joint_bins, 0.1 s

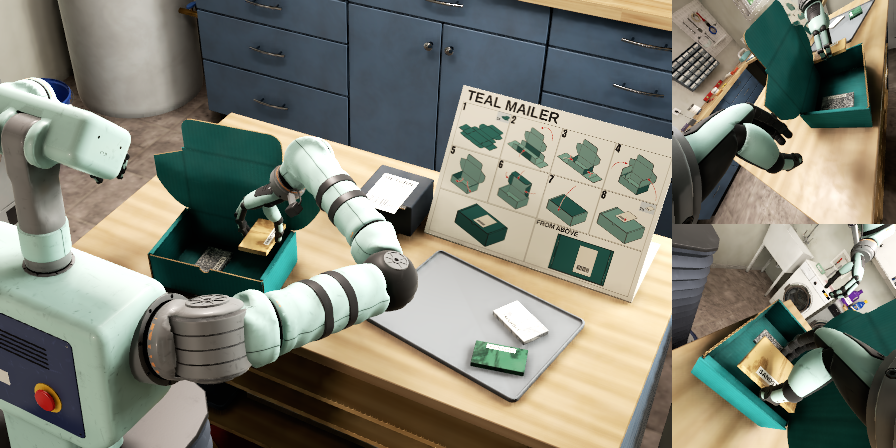R joints 73 43 -53 93 126 -86 -16, 474 -39 116, 0 0 -100, -15 99 0, 50, tips 13 8 105, 17 70 105, 4 70 106. L joints 76 101 -69 122 123 -48 11, 435 272 171, -5 -14 -99, -79 62 -4, 24, tips 13 -21 105, 18 -58 106, 3 -57 105. Torso joints 257. Base. Camera -608 -815 1178, 68 39 -62, 48 -88 -2

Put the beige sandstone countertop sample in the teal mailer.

123 122 125 126 119 134 126 110 128 128 128 128 128 128 128 128 128 128 128 128 128 128 128 129 76 128 128 128 128 128 128 128 128 128 128 128 128 128
